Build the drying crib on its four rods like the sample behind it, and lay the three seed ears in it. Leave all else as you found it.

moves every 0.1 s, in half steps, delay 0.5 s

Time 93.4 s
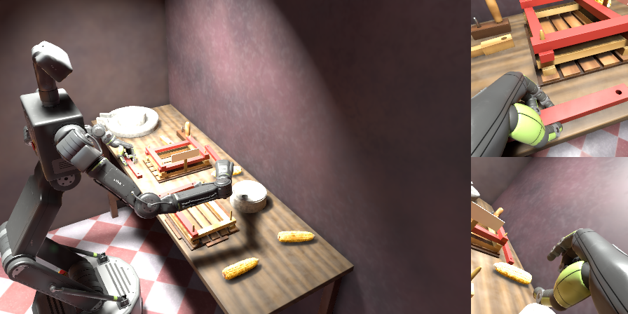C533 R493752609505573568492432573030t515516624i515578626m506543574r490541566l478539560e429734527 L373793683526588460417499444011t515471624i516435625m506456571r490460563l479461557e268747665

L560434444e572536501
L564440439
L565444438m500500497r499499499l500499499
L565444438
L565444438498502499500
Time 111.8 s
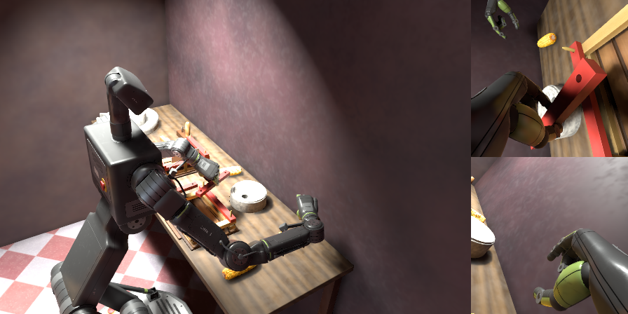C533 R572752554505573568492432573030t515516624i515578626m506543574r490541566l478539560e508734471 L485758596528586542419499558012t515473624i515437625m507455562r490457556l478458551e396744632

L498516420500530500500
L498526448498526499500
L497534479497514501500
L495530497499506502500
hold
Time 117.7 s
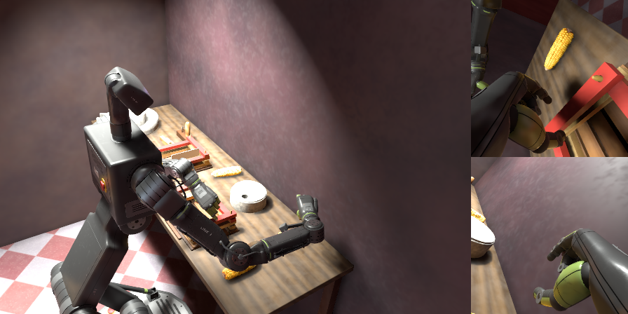C533 R572753553505573568492432573030t515516624i515578626m506543574r490541566l478539560e508734471 L485765559535591523445500583030t515484625i515422626m506457574r490460566l478461560e411750619

L449530589485496526500
L448532591484498528500
L448532591484498528500
L447532588484498528500
L447530588484498528500
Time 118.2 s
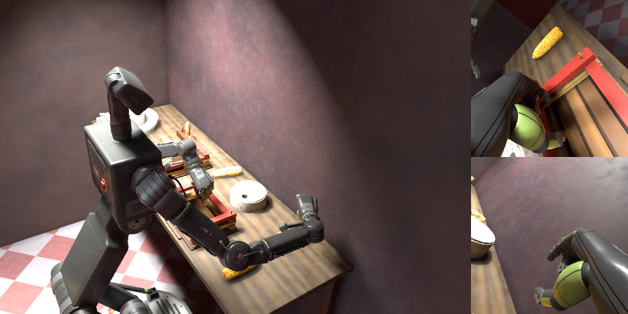C533 R572752554505573568492432573030t515516624i515578626m506543574r490541566l478539560e508734471 L473764579507599510443496582030t515484625i515422626m506457574r490460566l478461560e400742633

L447530588484498528500
L450532587486498529500
L453530580488498525500
L459524567490498522500
L470516550492498516500
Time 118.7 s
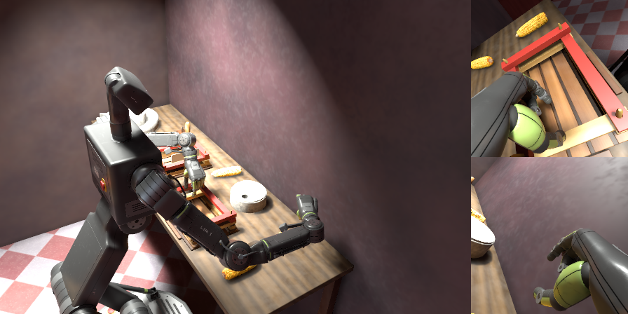C533 R572752554505573568492432573030t515516624i515578626m506543574r490541566l478539560e508734471 L458772602482598495442493581030t515484625i515422626m506457574r490460566l478461560e383734642

L481510531495498511500
hold
hold
L499498497
hold
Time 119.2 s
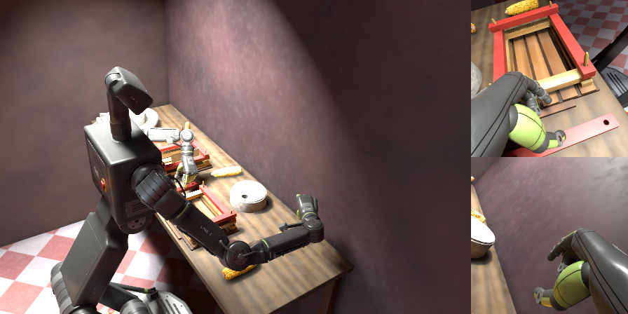C533 R572752554505573568492432573030t515516624i515578626m506543574r490541566l478539560e508734471 L444780624460590482442490581030t515484625i515422626m506457574r490460566l478461560e379730644

L498498499
L498502499
L498522499500502500500
L499544497
L499550497
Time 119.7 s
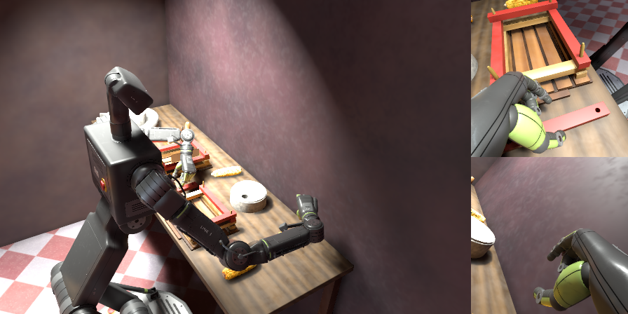C533 R572752554505573568492432573030t515516624i515578626m506543574r490541566l478539560e508734471 L442781628455587479442489580030t515484625i515422626m506457574r490460566l478461560e380730645

L499544497502500501500
L498526499
hold
L498498499500500500500
hold
Lt500495500i500506500
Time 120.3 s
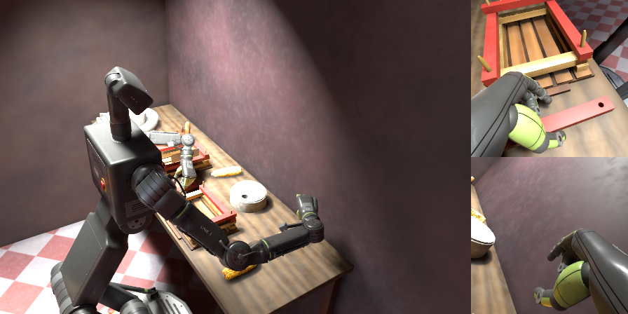C533 R572752554505573568492432573030t515516624i515578626m506543574r490541566l478539560e508734471 L442789628455587479442490581030t515484625i515422626m506457574r490460566l478461560e381732643

hold
Lt500495500i500506500
Lt500495500i500507500
Lt500496500i500507500
Lt500495500i500507500
Lt500495500i500507500
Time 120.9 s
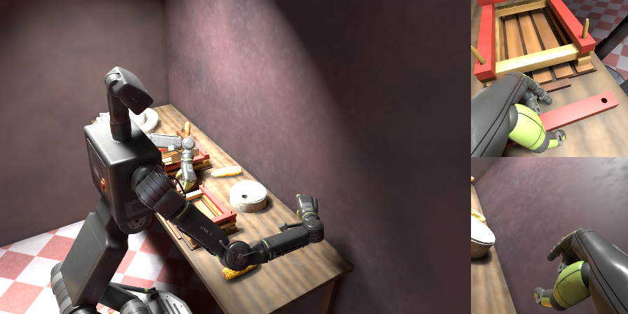C533 R572752554505573568492432573030t515516624i515578626m506543574r490541566l478539560e508734471 L442792628454587480442489581026t515482625i515424626m506457574r490460566l478461560e382734642

Lt500495500i500507500
Lt499499500i500507500
Lt500495499i500506498
Lt500490497i501509496m500500498r500500498l501499498
Lt501485496i502511495m500500497r500500497
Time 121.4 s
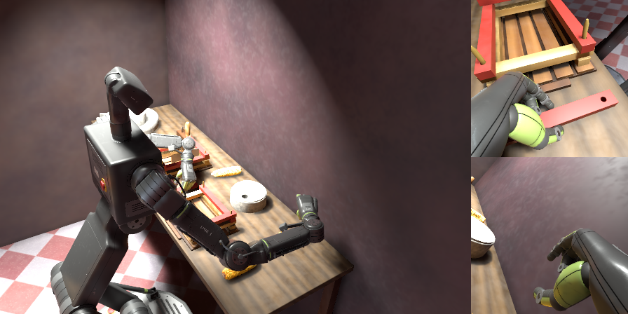C533 R572752554505573568492432573030t515516624i515578626m506543574r490541566l478539560e508734471 L442792628455587480442489581015t515476625i516434626m506457574r490460566l478461560e382734642

L498494499l501499497
L499472497i502513497m500500497r500500497
L500444496m500500497r500500497l500500498
L507424486500502500500m500500497l500500498
L517416473i502513496m500500497r500500497l500500498
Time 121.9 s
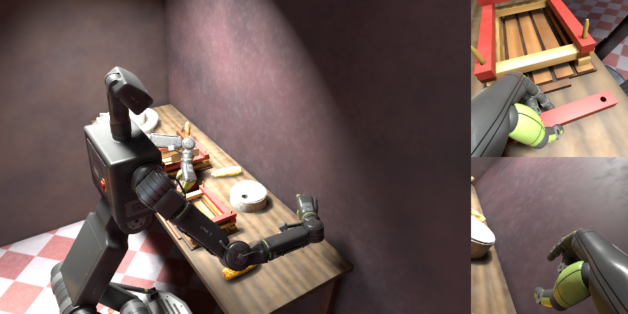C533 R572752554505573568492432573030t515516624i515578626m506543574r490541566l478539560e508734471 L442792628455587480442489581012t515474625i515438626m506456573r490460565l479461559e382734642

L526418459500502500500
L528424451500502500500t501488497m500500497r500499497l500499498
L530428446498502499500
L534432443498502499500m500500497r499499498l500499498
L533454445500504500500
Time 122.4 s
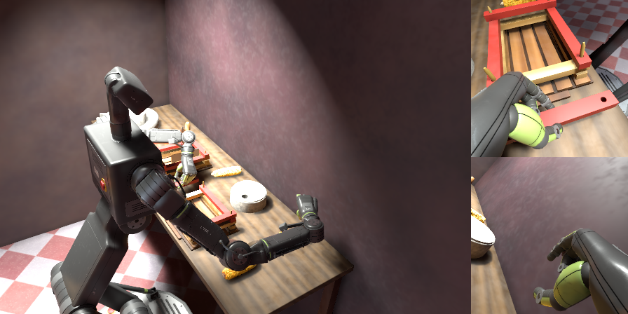C533 R572752554505573568492432573030t515516624i515578626m506543574r490541566l478539560e508734471 L443780626454587480443489581011t515473624i515437626m506456569r490460561l479460555e381731644

L528476449
L516506470m500499498r500499499l500499499
L504524491
L497520501
hold
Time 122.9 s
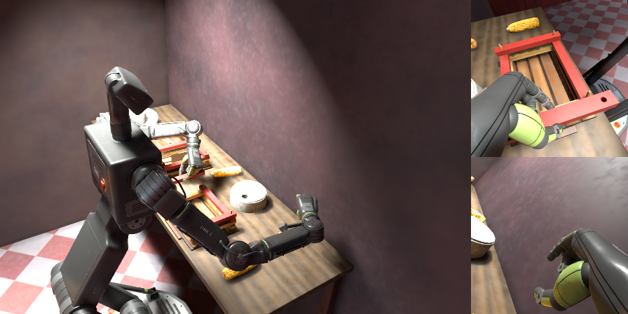C533 R572752554505573568492432573030t515516624i515578626m506543574r490541566l478539560e508734471 L452761612454587481445489583011t515473624i516437626m506456565r490459557l479459552e388729645

hold
hold
Lr500499499l501501501
hold
hold
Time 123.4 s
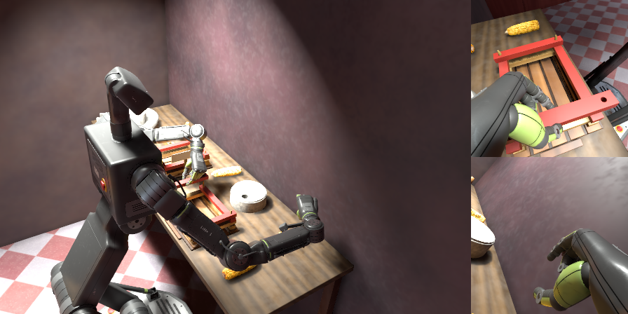C533 R572752554505573568492432573030t515516624i515578626m506543574r490541566l478539560e508734471 L455763607454587481446489583012t515473624i516437626m506455563r490458556l478458551e394732643

Ll501501501
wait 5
L498500495498498499500
L499502493496498498500
L500506496497498496500
L500508500
L498512499
L498514499
L498518499
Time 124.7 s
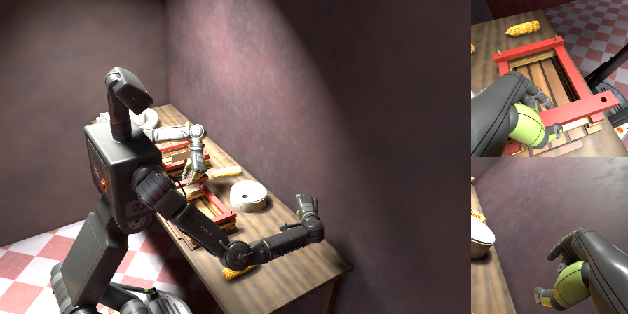C533 R572752554505573568492432573030t515516624i515578626m506543574r490541566l478539560e508734471 L455764606454587480445490583012t515473624i516437626m506455563r490457556l479460552e393732643

L498522499
L498526499
L498528499
L498524499
L498518499
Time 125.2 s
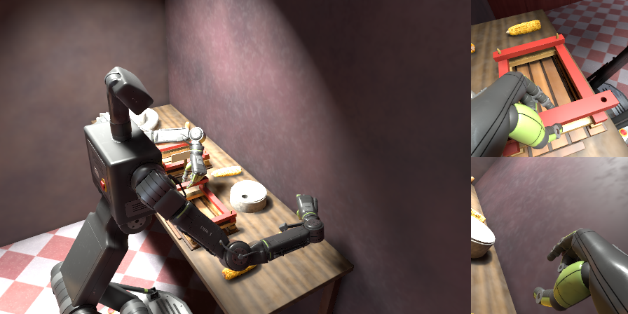C533 R572752554505573568492432573030t515516624i515578626m506543574r490541566l478539560e508734471 L455767606456587479444491582012t515473624i516437626m506455563r490457556l479460552e392733642

L498508499
hold
hold
Lt501494499i501506499l500501500
Lt500499500i500501500l500500501
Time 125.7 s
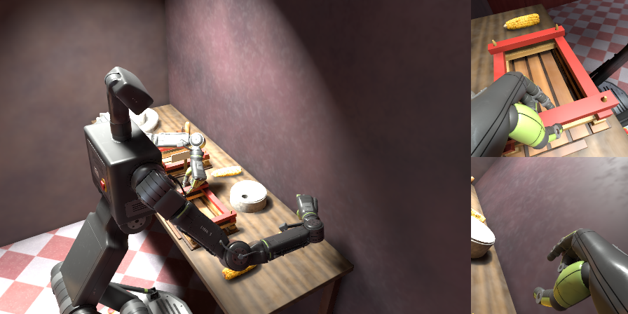C533 R572752554505573568492432573030t515516624i515578626m506543574r490541566l478539560e508734471 L455774606456587479444491582012t515474624i516437626m506455563r490457556l479460552e392735641

Lt500502500i500498500l500499500
Lt500504500i500496500l500499500
Lt500510500i500487499m500500502r500501502l500500501
Lt500513500i500484499m500503504r500503503l501502503
Lt500507500i500489499m500501509r500502506
Lt500501500m500501508r500501504l501502503
Li499500500m500500506r500500503l500500502
Lm500499504r500500502l500500502
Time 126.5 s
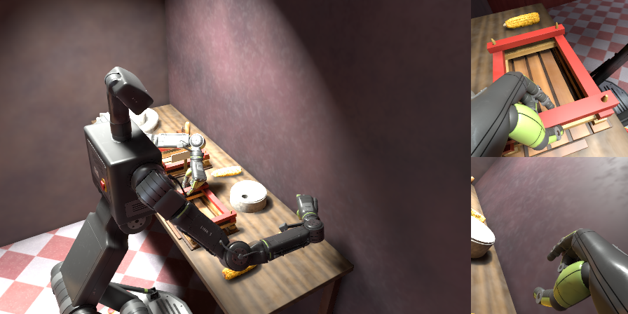C533 R572752554505573568492432573030t515516624i515578626m506543574r490541566l478539560e508734471 L455775606456587479444491582017t515477625i516434626m506455563r490457556l478459552e392736640

Lr500500502
Lr500500502l501500502
L497486501500498500500r500500502
L497464501500494500500r500500502
L498456504499484497500r500500502l500499501
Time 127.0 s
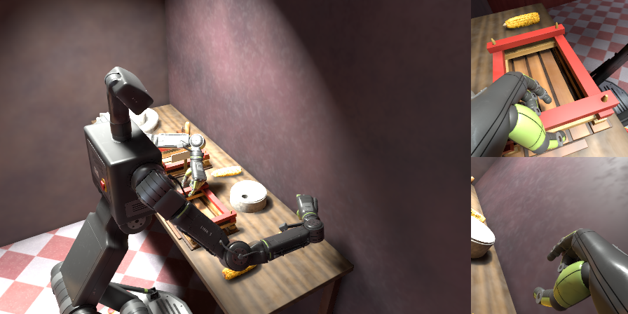C533 R572752554505573568492432573030t515516624i515578626m506543574r490541566l478539560e508734471 L455775606456587479444491582030t515485625i515422625m506457572r490460562l479462557e392736640

L498468504498472495500
L499482506497466492500
L499488511497464492500
L502488514499462493500
L504490515499462493500
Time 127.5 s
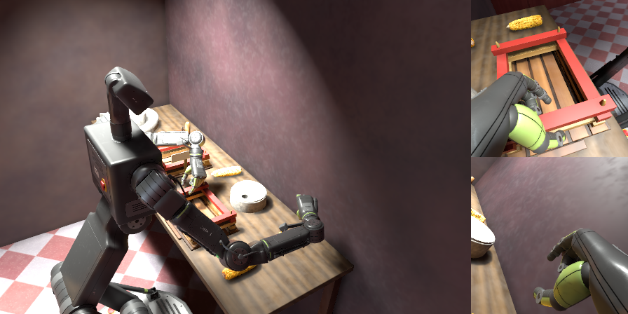C533 R572752554505573568492432573030t515516624i515578626m506543574r490541566l478539560e508734471 L455770606457587478441491580030t515484625i515422625m506456574r490460565l479461559e391735641

L506492516499462493500
L508492520499462493500
L511494523502462492500
L513496524502464492500
L514498527502464492500
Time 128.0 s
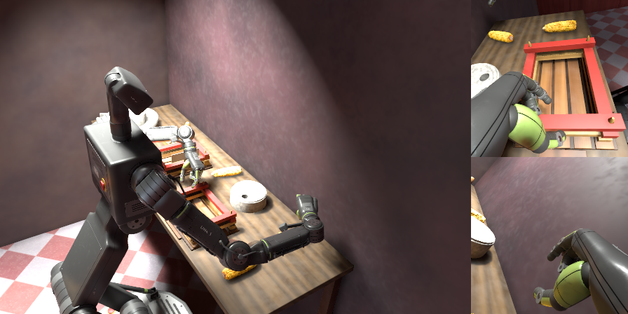C533 R572752554505573568492432573030t515516624i515578626m506543574r490541566l478539560e508734471 L457766609472589465418497557030t515484625i515422625m506456574r490460566l479461559e379732643

L517500530503462493500
L519500531503462495500
L521500534503462495500
L522502537505462494500
L523506540505464494500
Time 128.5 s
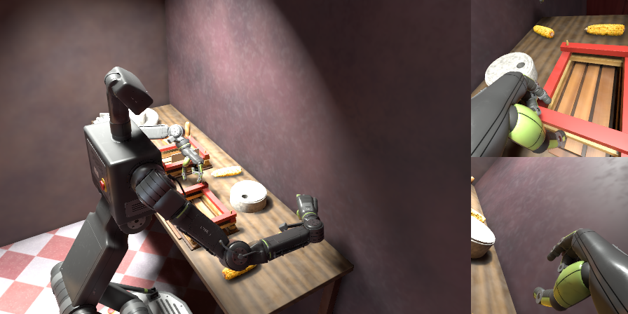C533 R572752554505573568492432573030t515516624i515578626m506543574r490541566l478539560e508734471 L461765614492591459403503526030t515484625i515422625m506456574r490460566l479461559e368729642

L524506538505464494500
L523506535505462494500
L521504530507462494500
L519504529506462496500
L518506526506462496500
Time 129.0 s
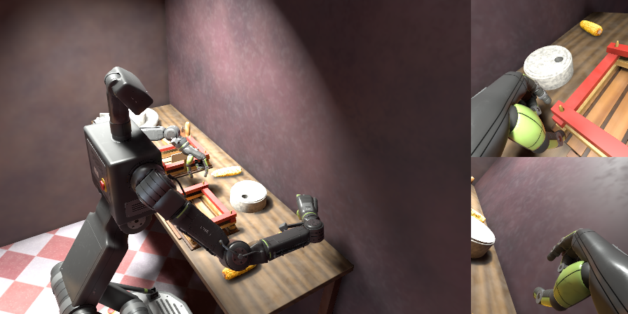C533 R572752554505573568492432573030t515516624i515578626m506543574r490541566l478539560e508734472 L468766624511592463401508490030t515484625i515422625m506456574r490460566l479461559e363729641

L518504526506462496500
L517504526508462497500
L518504526508462497500
L518504526508462497500
L520506527507462499500
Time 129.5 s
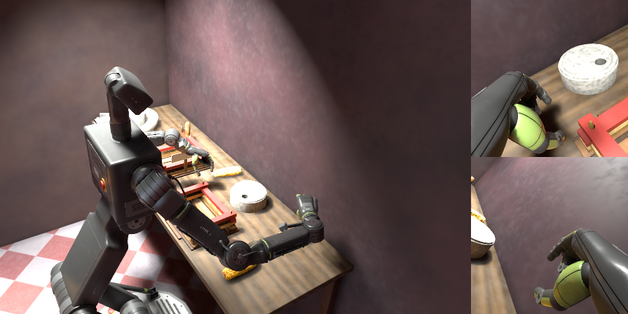C533 R572752554505573568492432573030t515516624i515578626m506543574r490541566l478539560e508734472 L475768634527593474410514458030t515484625i515422625m506456574r490460566l479461559e364735636

L521506525509462500500
L519504525509462500500
L519504525508462502500
L520504527508462502500
L520504527508464502500
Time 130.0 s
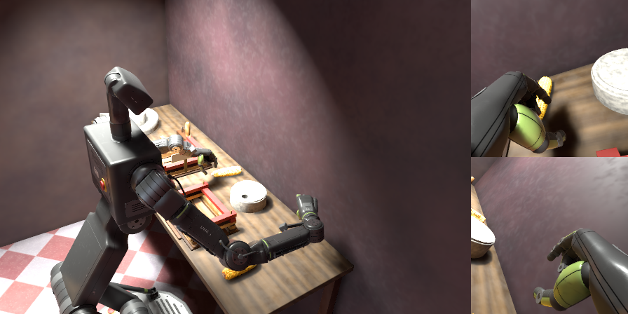C533 R572752554505573568492432573030t515516624i515578626m506543574r490541566l478539560e508734471 L480770642536593491431520430030t515484625i515422625m506456574r490460566l479461559e370747626

L521504525508464502500
L521506525508462502500
L521504525508462502500
L522504528507464503500
L523504526507464503500e567482503
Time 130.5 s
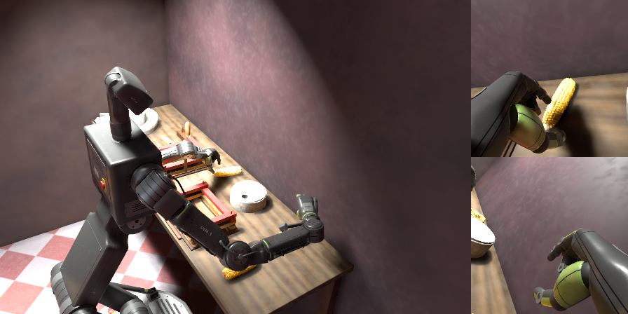C533 R572752554505573568492432573030t515516624i515578626m506543574r490541566l478539560e508734471 L486771650535593511459525412030t515484625i515422625m506456574r490460566l479461559e385756615

L523506526507464503500e564472524
L521504530507462503500e568466525
L521504530505462504500e573466510
L521502525505466504500
L517504519505472504500
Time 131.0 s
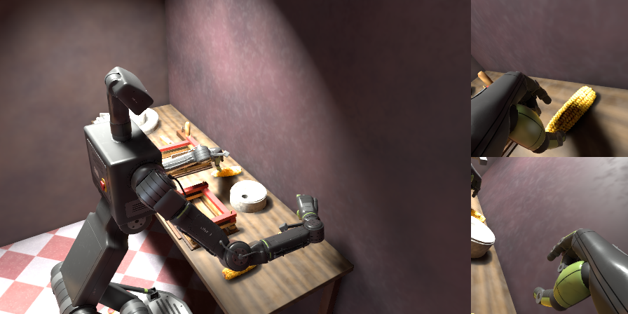C533 R572753554505573568492432573030t515516624i515578626m506543574r490541566l478539560e508734471 L492773658526592528491531405030t515484625i515422625m506456574r490460566l479461559e403758608

L512502517503476504500
L507500512501484503500
hold
L497498501
hold
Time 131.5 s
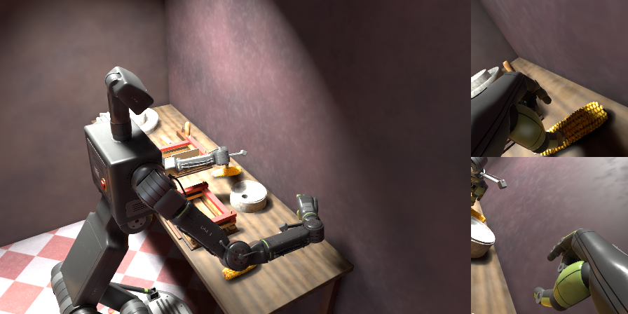C533 R572753554505573568492432573030t515516624i515578626m506543574r490541566l478539560e508734471 L498775666511591539521537409030t515484625i515422625m506456574r490460566l479461559e421750611

hold
Lt500501500i501499501
Lt500507501i502492502m499500512
Lt500517501i504484502m498486535
Lt500523499i507477499m499464547
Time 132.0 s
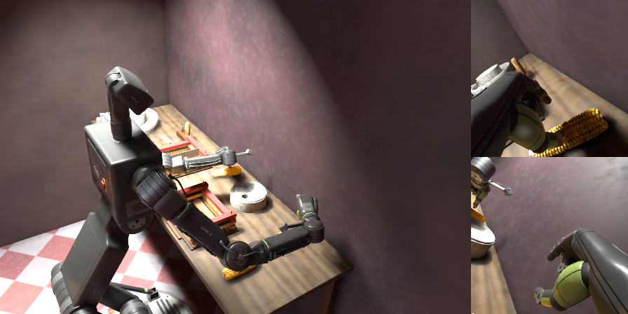C533 R572752554505573568492432573030t515516624i515578626m506543574r490541566l478539560e508734471 L500775668506591541529538412030t515484625i515422625m506456574r490460566l479461559e429746610

Lt500521497m501442538
Li505489497m502456518
Lm501470503
Lm500487499
Lt500501500
Lm500497500
hold
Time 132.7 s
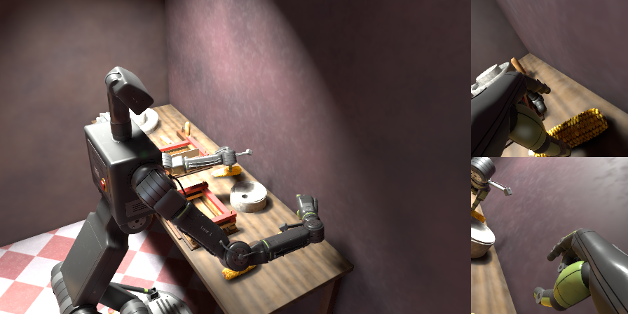C533 R572753554505573568492432573030t515516624i515578626m506543574r490541566l478539560e508734471 L500775668506591541529538412078t515506625i521400626m505425622r490460566l479461559e429746610

hold
hold
hold
hold
hold
hold
